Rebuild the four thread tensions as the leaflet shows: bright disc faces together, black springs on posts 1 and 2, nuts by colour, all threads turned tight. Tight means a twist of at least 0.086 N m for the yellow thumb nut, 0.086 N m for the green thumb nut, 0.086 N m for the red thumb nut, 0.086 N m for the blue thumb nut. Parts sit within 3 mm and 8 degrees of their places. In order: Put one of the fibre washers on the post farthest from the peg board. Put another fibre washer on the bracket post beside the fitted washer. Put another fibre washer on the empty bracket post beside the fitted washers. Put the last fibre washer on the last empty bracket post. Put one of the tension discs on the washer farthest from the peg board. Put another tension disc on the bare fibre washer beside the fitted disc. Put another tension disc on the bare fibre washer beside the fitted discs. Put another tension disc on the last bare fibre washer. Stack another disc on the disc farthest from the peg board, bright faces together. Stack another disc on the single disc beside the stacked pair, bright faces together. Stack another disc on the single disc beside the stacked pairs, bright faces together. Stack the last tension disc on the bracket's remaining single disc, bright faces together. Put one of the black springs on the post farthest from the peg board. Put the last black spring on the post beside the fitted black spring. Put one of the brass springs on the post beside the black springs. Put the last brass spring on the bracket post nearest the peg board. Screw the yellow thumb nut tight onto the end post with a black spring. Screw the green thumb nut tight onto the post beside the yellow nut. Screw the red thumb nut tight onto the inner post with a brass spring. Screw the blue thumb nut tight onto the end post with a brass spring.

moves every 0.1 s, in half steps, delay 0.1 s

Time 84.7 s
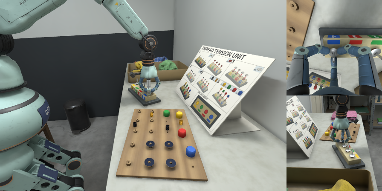C525 R505575417500600501507499600022t500479632i515508632m484508632e444452399

R500472500t500494500i508505500m492505500
R501460498499500502500t500497501m494504501
R499454494497498501500
R498464477497496501500
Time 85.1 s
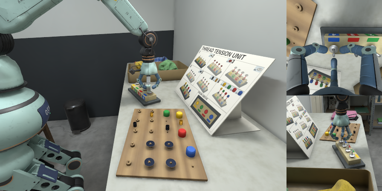C525 R505568417500600500507500600037t500473632i523512632m477513632e441447398

R498480454499494502500i500501501
R500494422502492501500
R497500396500492500500
R493506383500494500500
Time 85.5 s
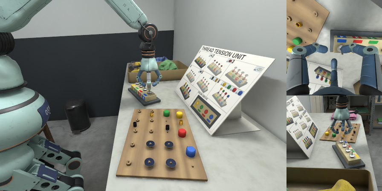C525 R504564407500600500502500600038t500473633i524513633m476513633e440444393

R493510375500494500500
R496512375500494500500
R497514377498492499500
R494516374497492501500
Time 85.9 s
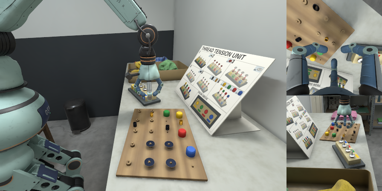C525 R503566380500600500498500600038t500473633i523513633m476513633e441442380

R493518375499494502500
R495522376500494500500
R496524379498494499500
R496526394498494499500
